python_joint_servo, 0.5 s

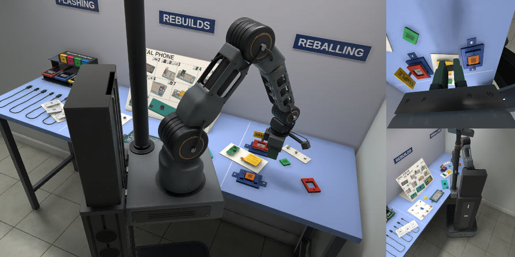R joints -19 28 119 1 32 53, 427 128 106, -1 0 -100, -56 -83 0, 15. Torso joints 558. Base. Camera -35 -636 790, 15 80 -58, 99 -15 6
arm.servo_j([-0.333, 0.497, 2.085, 0.009, 0.566, 0.924])
arm.gripper.move(0.015)
torso.move(0.558)
base.move(0.000, 0.000, 0.000)

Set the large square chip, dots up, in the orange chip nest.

arm.servo_j([-0.333, 0.498, 2.370, 0.028, 0.282, 0.849])
arm.gripper.move(0.013)
